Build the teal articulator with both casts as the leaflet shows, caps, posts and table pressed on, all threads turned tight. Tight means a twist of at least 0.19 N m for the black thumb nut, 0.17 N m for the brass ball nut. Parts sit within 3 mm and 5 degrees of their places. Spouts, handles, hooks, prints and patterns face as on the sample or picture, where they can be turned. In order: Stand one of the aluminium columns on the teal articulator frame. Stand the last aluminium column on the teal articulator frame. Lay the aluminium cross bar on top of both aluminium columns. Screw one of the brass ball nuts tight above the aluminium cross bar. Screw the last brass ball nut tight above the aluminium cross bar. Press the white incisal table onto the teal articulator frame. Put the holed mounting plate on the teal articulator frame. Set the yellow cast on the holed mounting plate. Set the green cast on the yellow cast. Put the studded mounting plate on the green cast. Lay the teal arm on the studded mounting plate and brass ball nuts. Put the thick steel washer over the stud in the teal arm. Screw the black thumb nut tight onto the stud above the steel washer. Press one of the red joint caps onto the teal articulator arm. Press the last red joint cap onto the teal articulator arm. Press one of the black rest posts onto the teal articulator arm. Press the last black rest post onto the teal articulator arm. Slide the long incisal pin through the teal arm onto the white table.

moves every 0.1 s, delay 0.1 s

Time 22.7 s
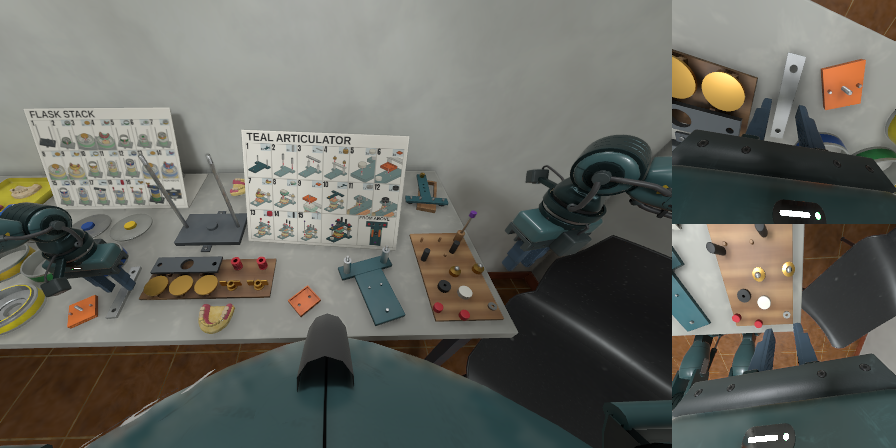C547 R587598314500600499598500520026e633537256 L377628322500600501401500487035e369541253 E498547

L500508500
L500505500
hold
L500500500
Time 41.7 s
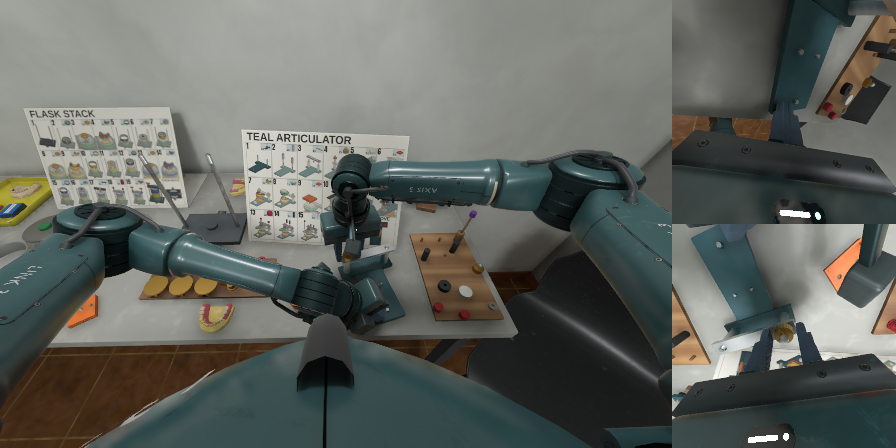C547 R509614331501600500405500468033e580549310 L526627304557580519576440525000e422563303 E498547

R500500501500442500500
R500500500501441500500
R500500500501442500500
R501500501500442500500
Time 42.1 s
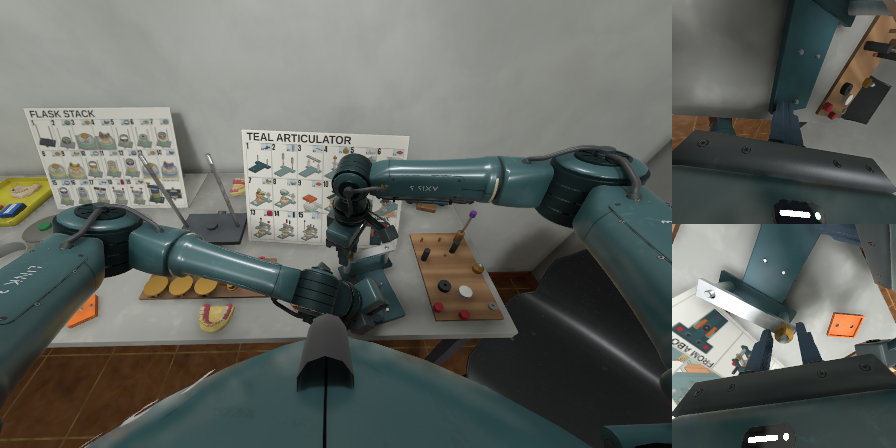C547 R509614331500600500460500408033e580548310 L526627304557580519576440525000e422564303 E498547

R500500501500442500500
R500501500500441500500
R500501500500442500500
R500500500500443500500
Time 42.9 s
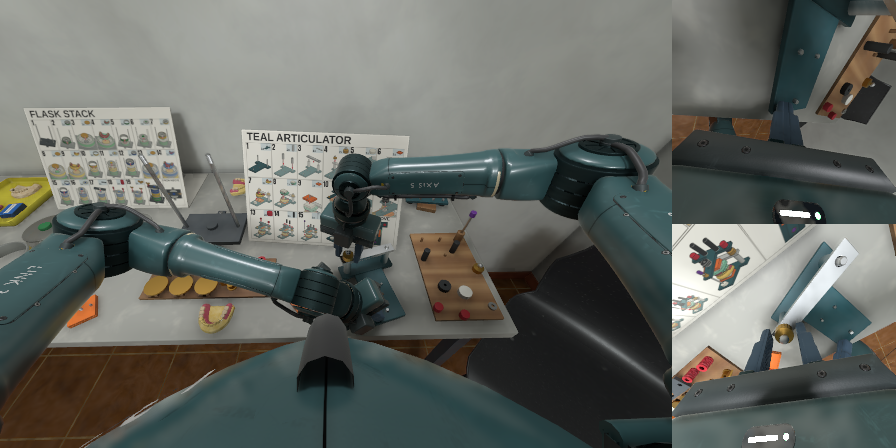C547 R509614331500600499595500469033e579544311 L526627304557580519576440525000e422563303 E498547

R501500501501442500500
R500500501501442500500
R500500500500441500500
R500500500500446499500
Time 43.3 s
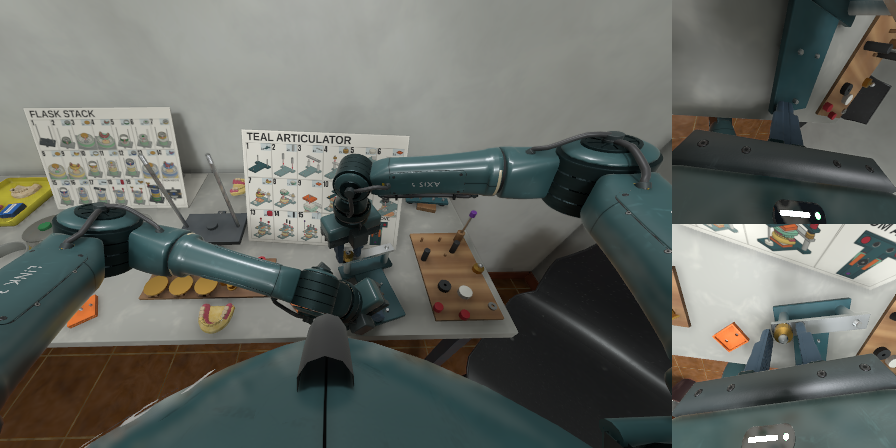C547 R509614331500600500586500550033e579543311 L526627304557580519576440525000e422563303 E498547

R500501500500466500500
R500501500500486500500
hold
R501500501500500500467
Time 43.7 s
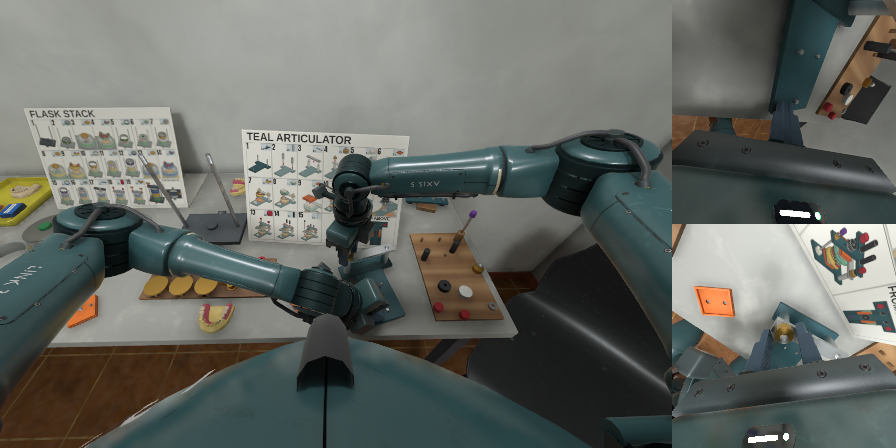C547 R509614331500600499550501587033e579543311 L526627304557580519576440525000e422563303 E498547

hold
hold
hold
R500500501500504500500
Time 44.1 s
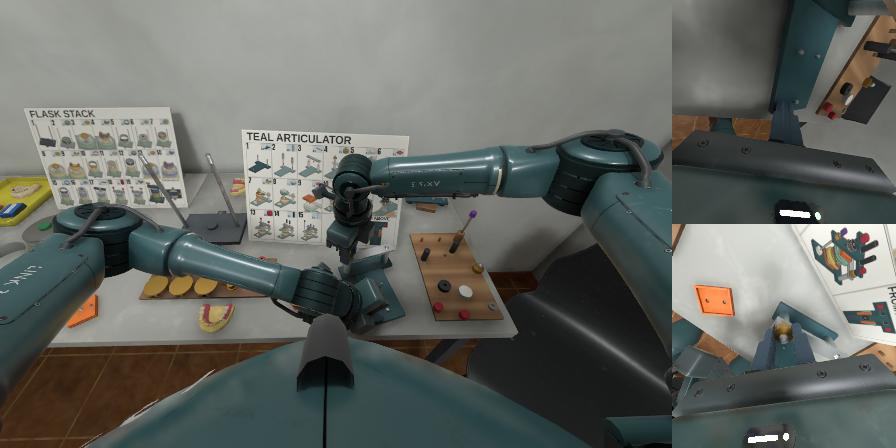C547 R509614331500600499550501587023e579543311 L526627304557580519576440525000e422563303 E498547

R500500501500523500500
R500500501500545500500
R500500501500556500500
R500500501500558500500e500499500
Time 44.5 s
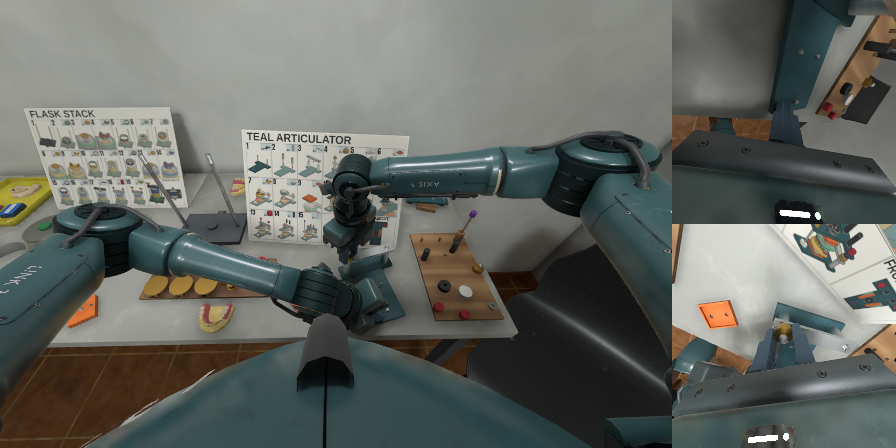C547 R509614331500600499574500567023e579543311 L526627304557580519577440525000e422563303 E498547

R500500501500558500500
R500500501500559500500
R500500501500559500500
R501500501500559500500
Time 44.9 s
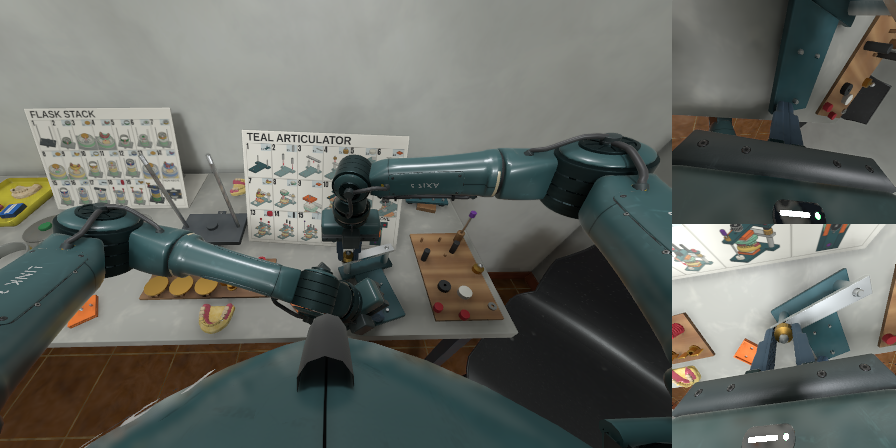C547 R509615331500600500599500490023e579544311 L526627304557580519576440525000e422564303 E498547

R501500501500558500500
R501500501499558500500
R501500501499558501500
R501500501500558501500e500501500
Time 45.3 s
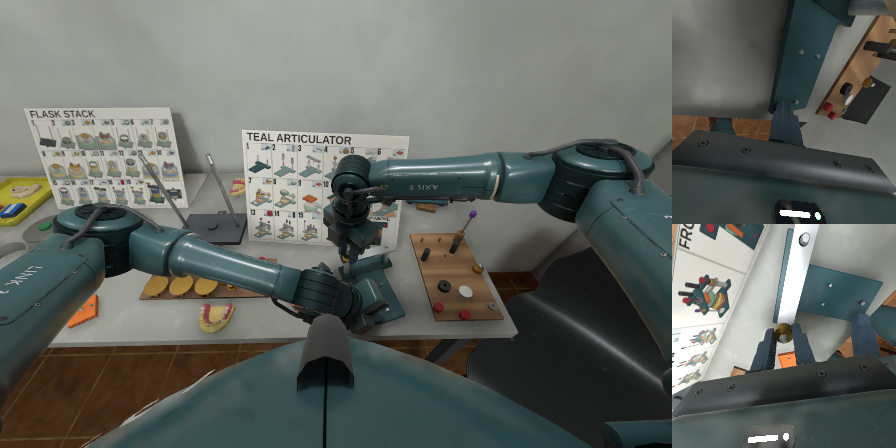C547 R509615331500600500559499419023e579546311 L526627304557580519576440525000e422564303 E498547

R501500501500559500500
R501500500500559500500
R501500500500559500500
R501500500499558500500
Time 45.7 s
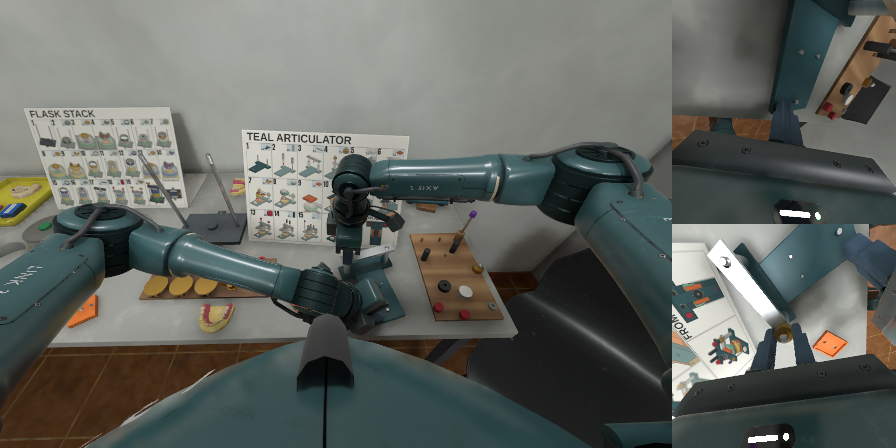C547 R509615331500600500479500402023e580547310 L526627304557580519576440525000e422564303 E498547

R501500500499558500500
R501500500499558500500
R501500500499558500500
R501500500499557500500
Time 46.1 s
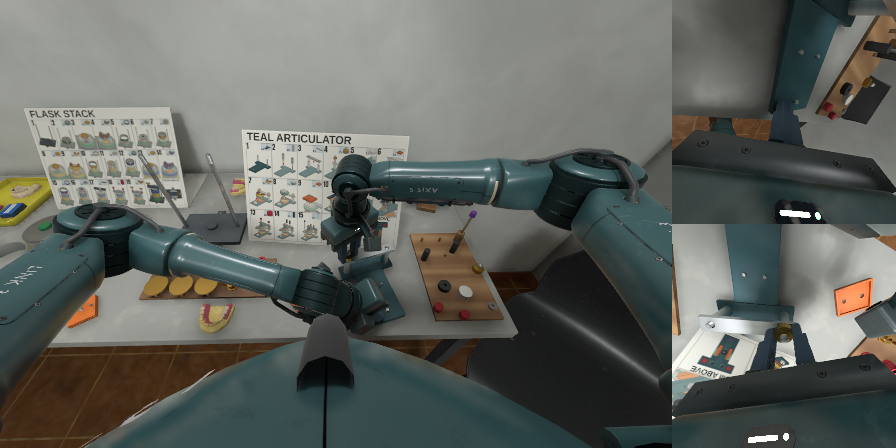C547 R509615331500600500413500450023e580549310 L526627304557580519576440525000e422564303 E498547

R501500500500559501500e502503499
R500499500500558501500
R500499500500558501500
R500499500499558501500
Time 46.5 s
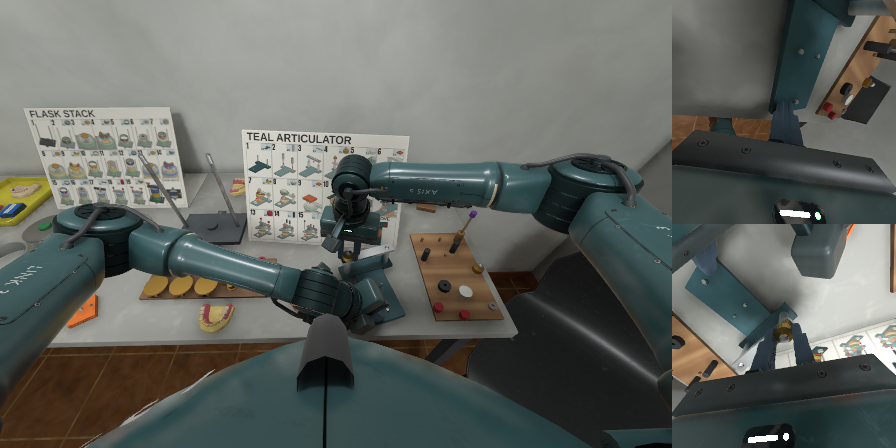C547 R509615331500600500405500531023e580551310 L526627304557580519576440525000e422564303 E498547

R500499500499559501500
R500499500500559500500
R500499500500558500500e501503499
R500499500500555500500
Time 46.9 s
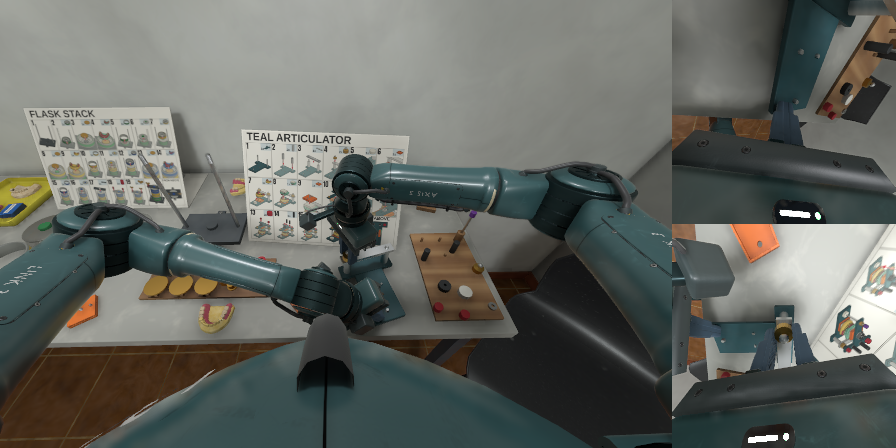C547 R509615331500600500459501591023e580554309 L526627304557580519576440525000e422563303 E498547

R500499500500534500500
R500499500500513500500
hold
hold
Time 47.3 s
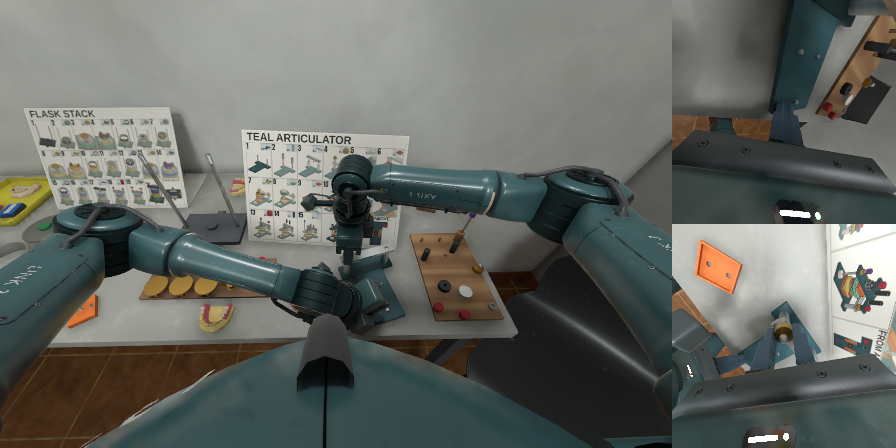C547 R509615331500600500510500600023e580555309 L526627304557580518576440525000e422563303 E498547

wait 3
R499498500
hold
hold
R499498500500500501510
hold
R500498500500500500500
hold
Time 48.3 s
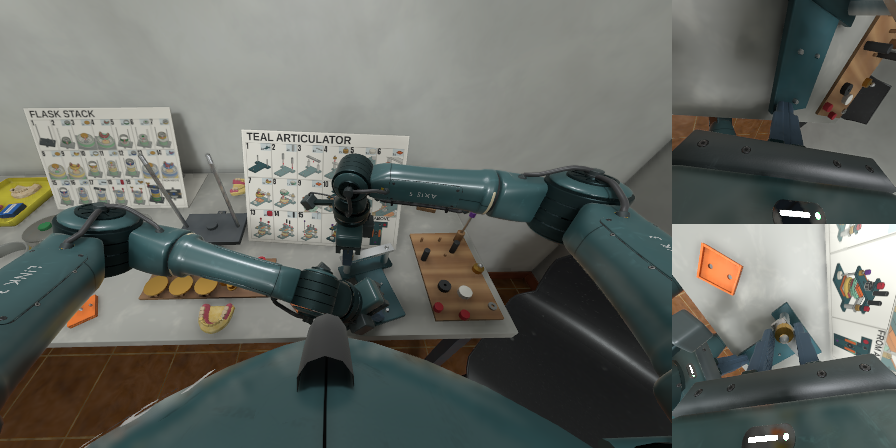C547 R508614331499600500510500600033e580554309 L526627304557580519577441525000e422563303 E498547

R501501500500488500500
R500501500500465500500
R500501500500448500500
R500500501500443500500
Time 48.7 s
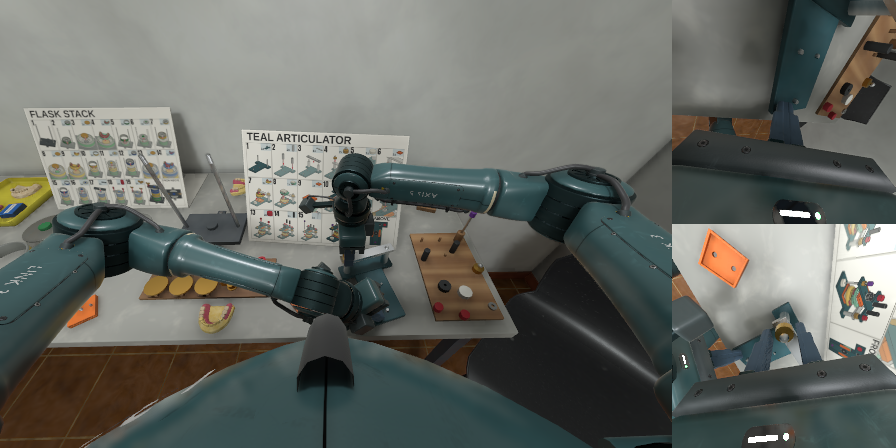C547 R509614331500600500488500599033e580554309 L526627304557580519576440525000e422563303 E498547

R501500501500443500500
R501500500500442500500
R500500500500442500500
R500500500501441500500
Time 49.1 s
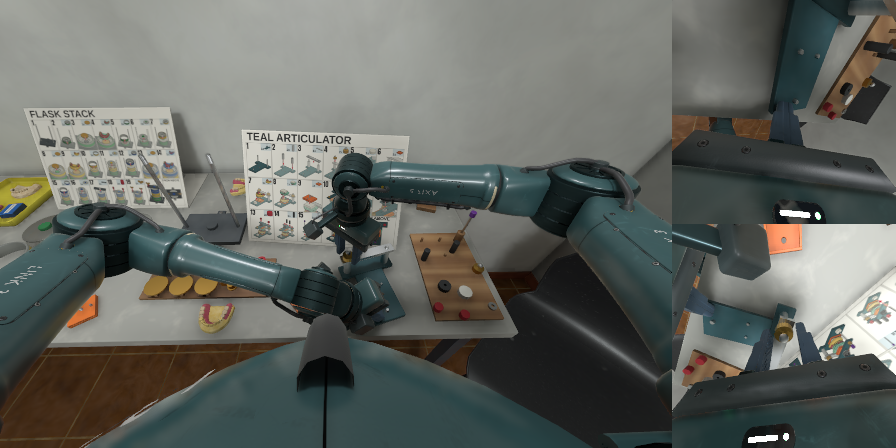C547 R509614331500600499419500559033e580552310 L526627304557580519576440525000e422564303 E498547

R500501500501442500500
R501501501500442500500e501492501
R500500501500443500500
R500500500500443500500
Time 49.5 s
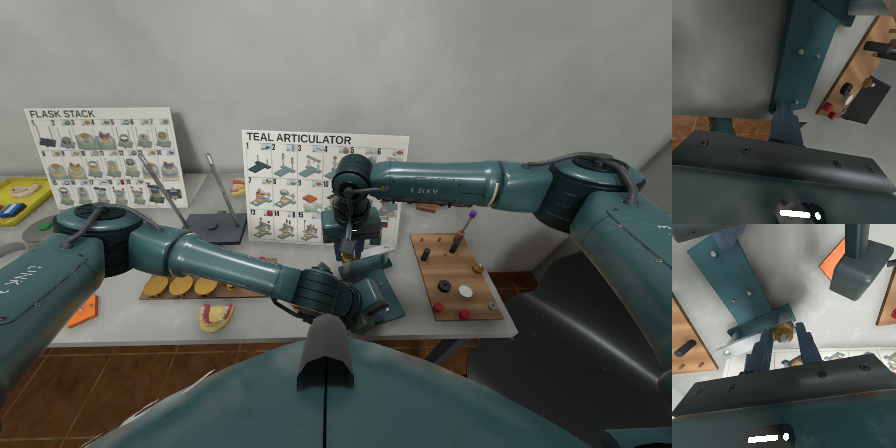C547 R509614331500600500402500478033e580549310 L526627304557580519576440525000e422564303 E498547

R500500500500442500500
R500500501500441500500
R500500501500441500500
R500500500500442500500
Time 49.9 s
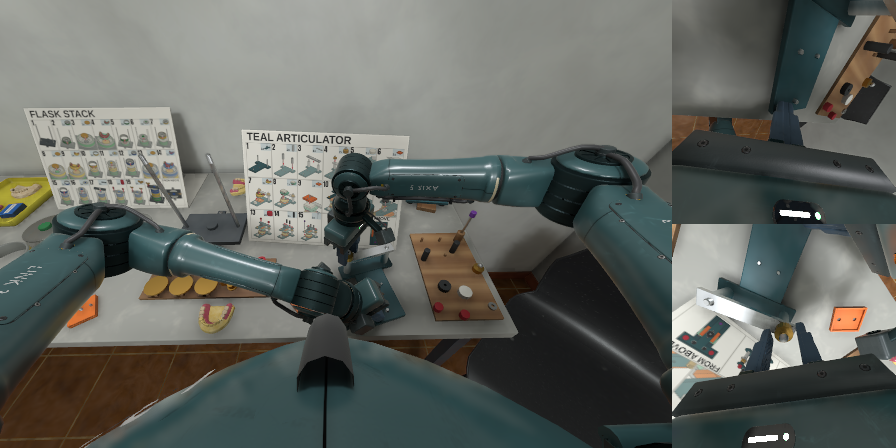C547 R509614331500600499451500413033e580547310 L526627304557580519576440525000e422564303 E498547

R501500500500442500500
R501500500500442500500
R501501500500442500500
R500501500500443500500
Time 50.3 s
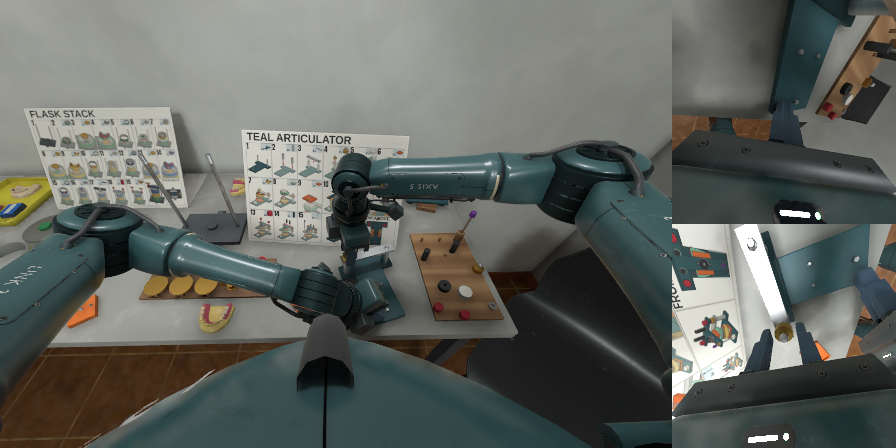C547 R509614331500600499532499405033e579546311 L526627304557580519576440525000e422564303 E498547

R500500501500442500500
R500500501500441500500
R500500500500441500500e499492501
R500500500500442500500
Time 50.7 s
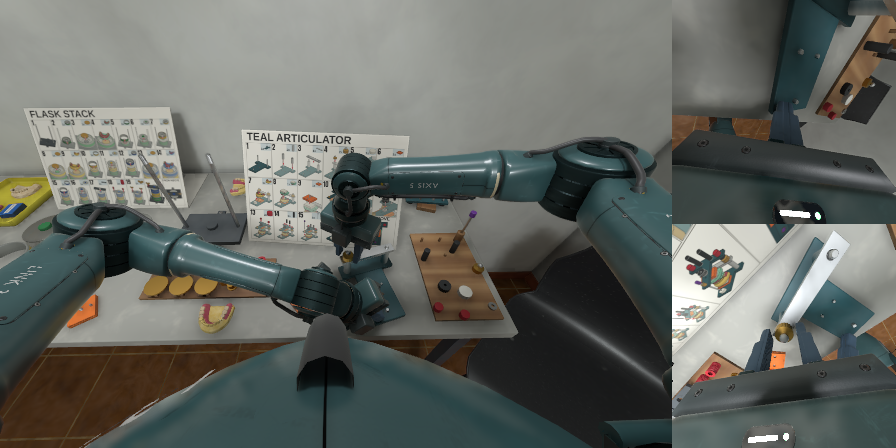C547 R509614331500600499591499459033e579545311 L526627304557580519576440525000e422564303 E498547

R500500500500443500500
R500501500500442500500
R500500500500442500500
R501500501500442500500
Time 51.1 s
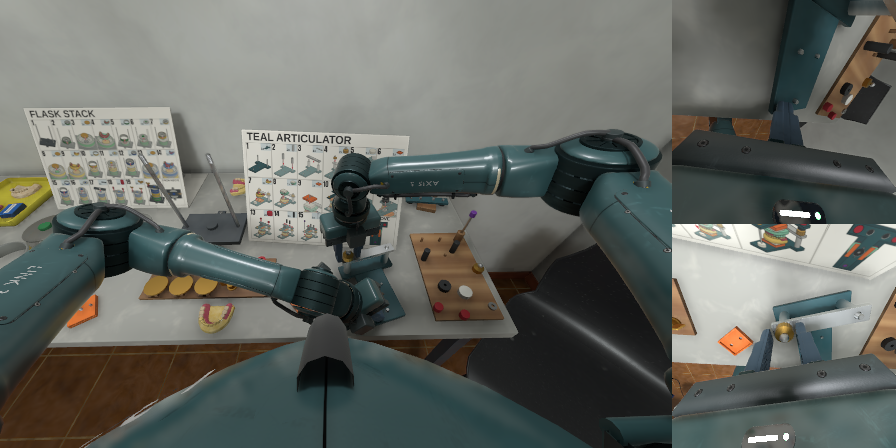C547 R509614331500600500591500541033e579543311 L526627304557580519576440525000e422563303 E498547

R501500501500454500500
R501501501500477500500
R500500500500494500500
hold
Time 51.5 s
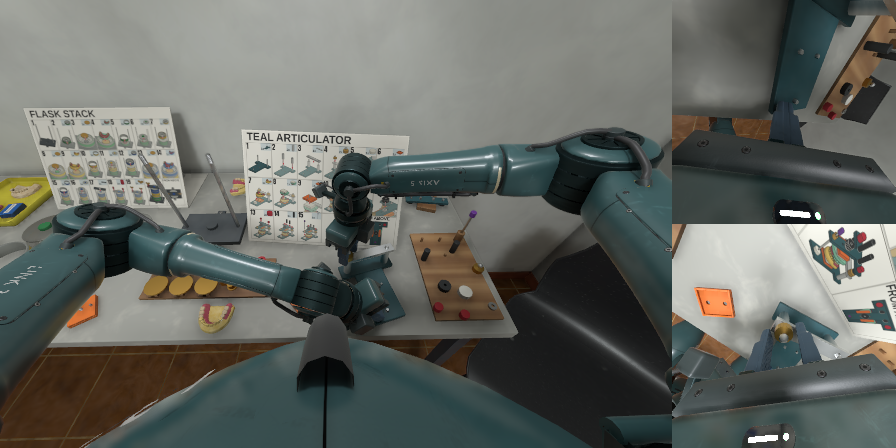C547 R509614331500600499551500586033e579542311 L526627304557580519576440525000e422563303 E498547

R500500500500500500467
hold
hold
hold
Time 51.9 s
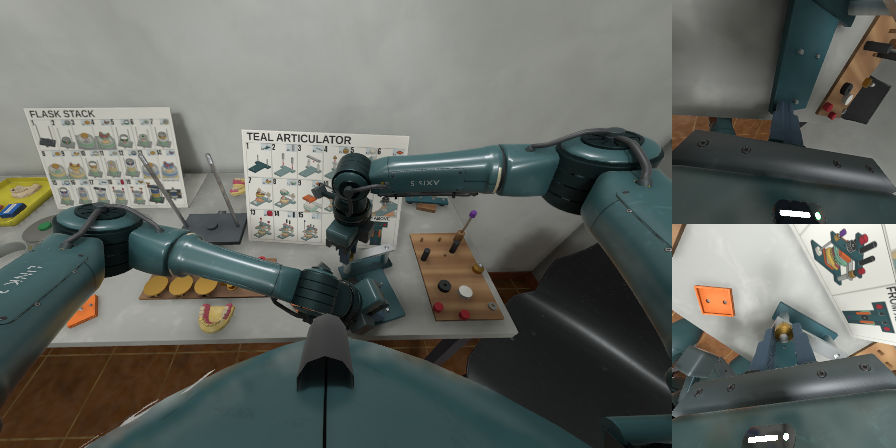C547 R509614331500600500550500587024e579542311 L526627304557580519576440525000e422563303 E498547

R500500500500513500500
R500500500500535500500
R500500500500551500500
R500500500500557500500
